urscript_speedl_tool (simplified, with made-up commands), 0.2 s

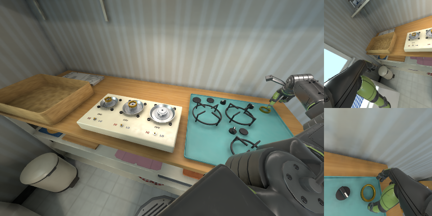R 677 439 508, 0 100 -1, 76 0 65, 72, tips 15 3 125, 24 90 125, 6 90 126, -10 41 66, -21 39 60. L -479 72 -45, 0 100 0, 52 0 -85, 96, tips 15 12 123, 21 -106 124, 4 -106 125, -13 -107 122, -28 -104 102. Base. Head -32 43. Camera 1362, 0 68 73, 100 0 0

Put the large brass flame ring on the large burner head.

right: speedl(in_tool([0.010, -0.006, 0.002, 0.00, 0.00, 0.00]), a=5)
right: rq_move(62)
right: set_thumb([0.000, 0.000, 0.000])
right: set_index([0.000, 0.000, 0.000])
right: set_middle([0.000, 0.000, 0.000])
right: set_ring([0.000, 0.000, 0.000])
right: set_little([0.000, 0.000, 0.000])
left: speedl(in_tool([0.000, 0.000, 0.000, 0.00, 0.00, 0.00]), a=5)
left: rq_move(0)
left: set_thumb([0.000, 0.000, 0.000])
left: set_index([0.000, 0.000, 0.000])
left: set_middle([0.000, 0.000, 0.000])
left: set_ring([0.000, 0.000, 0.000])
left: set_little([0.000, 0.000, 0.000])
set_base([0.000, 0.000, 0.00])
set_head([0.00, 0.00])
